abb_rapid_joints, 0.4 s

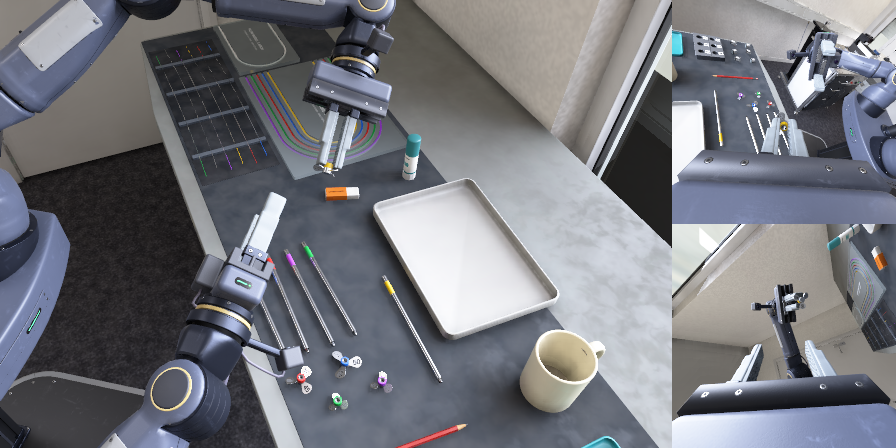R joints 30 101 88 91 -27 24 -143, 523 142 266, 10 97 21, -40 23 -89, 60. L joints 35 51 32 47 11 98 -80, 570 284 240, -6 -84 -54, -93 -15 34, 11. Torso joints 523. Camera 690 -293 777, -12 65 -75, 98 20 1
T_ROB_R: MoveAbsJ [30.0,100.9,88.2,90.8,-26.7,24.0,-143.1], vmax, fine, tool0;
T_ROB_R: g_MoveTo 60.2;
T_ROB_L: MoveAbsJ [34.9,51.3,32.2,46.7,11.1,98.4,-80.4], vmax, fine, tool0;
T_ROB_L: g_MoveTo 10.9;
Set_torso [523.2];

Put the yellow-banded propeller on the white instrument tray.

T_ROB_R: MoveAbsJ [30.4,100.9,88.2,91.0,-26.7,24.3,-143.2], vmax, fine, tool0;
T_ROB_L: MoveAbsJ [28.8,53.4,25.1,39.5,-1.4,95.2,-82.9], vmax, fine, tool0;
T_ROB_L: g_MoveTo 7.8;
